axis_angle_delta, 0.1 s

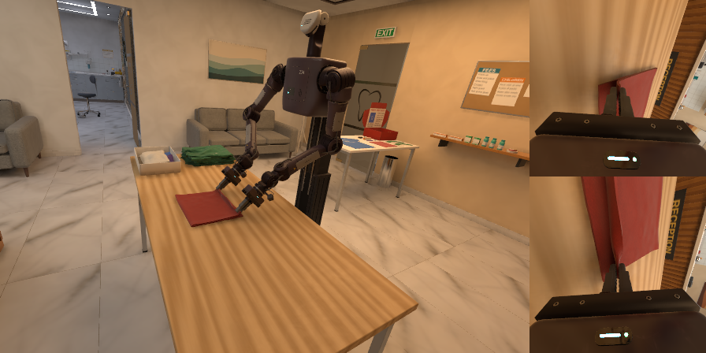R 477 -118 830, 74 0 -67, 67 -1 74, 4. L 483 143 830, 74 -1 -67, 67 -1 74, 4. Base. Camera 983 1069 1423, -52 -77 -36, -85 52 11

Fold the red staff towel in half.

right position: -0.1 0.0 0.1; rotation: 0.66 -0.32 -0.68 0.1; gripper: 0.1
left position: -0.2 -0.1 0.1; rotation: 0.71 -0.04 -0.70 0.1; gripper: 0.1
base: 0.0 0.0 0.0
